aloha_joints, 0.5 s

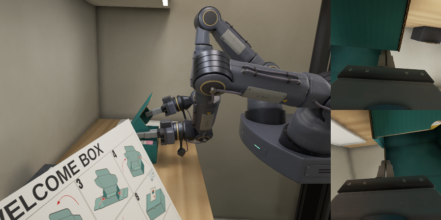R joints -12 51 -16 126 11 -66 -7, 548 -207 930, 92 -11 -37, 13 99 3, 2. L joints -2 81 25 104 8 -90 -42, 579 -18 906, 99 -5 -12, 5 100 -3, 2. Torso joints 550. Base. Camera 559 813 1222, -8 -96 -26, -100 7 4
[-0.040, 1.411, 0.429, 1.823, 0.145, -1.575, -0.736, 0.02, -0.202, 0.883, -0.276, 2.208, 0.199, -1.145, -0.130, 0.02, 0.550, 0.000, 0.000, 0.000]

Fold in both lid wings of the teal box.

[-0.041, 1.413, 0.431, 1.821, 0.145, -1.575, -0.734, 0.00, -0.200, 0.886, -0.275, 2.206, 0.200, -1.146, -0.131, 0.20, 0.550, 0.000, 0.000, 0.000]
